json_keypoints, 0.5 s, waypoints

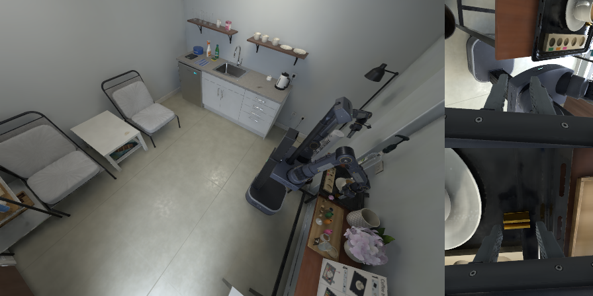R 417 -135 1050, 1 0 -100, 1 -100 0, 47. L 321 418 1215, 0 -57 -82, 0 -82 57, 31. Base. Camera -259 -1094 2167, -27 55 -79, 83 54 9
{"right": {"points": [415.8, -135.5, 1170.1, 416.4, -102.1, 1050.1, 416.8, -168.8, 1050.1]}, "left": {"points": [321.2, 486.8, 1313.6, 320.9, 397.3, 1229.8, 320.8, 438.7, 1200.8]}, "base": [0.0, 0.0, 0.000]}

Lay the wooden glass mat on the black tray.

{"right": {"points": [324.1, -305.9, 1254.7, 343.7, -284.0, 1136.8, 345.8, -322.6, 1136.3]}, "left": {"points": [320.9, 485.3, 1314.2, 320.7, 395.8, 1230.3, 320.6, 437.3, 1201.3]}, "base": [0.0, 0.1, 0.000]}
